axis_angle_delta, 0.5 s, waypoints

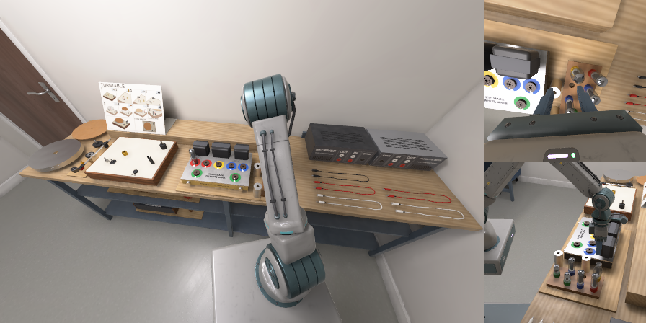R 592 -86 184, 0 0 -100, -5 -100 0, 46. Base. Head -10 48. Camera 1 137 759, 66 -12 -74, -17 -99 0

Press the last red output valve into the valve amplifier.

position: -1.7 -9.9 -3.6; rotation: -0.08 0.03 1.00 5.1
base: 0.0 0.0 0.0
